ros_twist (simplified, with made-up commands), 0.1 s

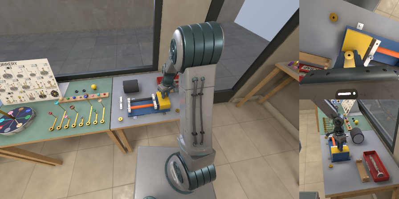R 504 55 96, 0 0 -100, -55 84 0, 26. Base. Camera -1 152 695, 62 2 -79, 2 -100 0

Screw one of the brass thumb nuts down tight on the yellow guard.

twist: {linear: {x: 0.000, y: 0.000, z: -0.005}, angular: {x: 0.00, y: 0.00, z: 1.10}}
gripper: {position: 0.000}
cmd_vel: {linear: {x: 0.000, y: 0.000}, angular: {z: 0.00}}
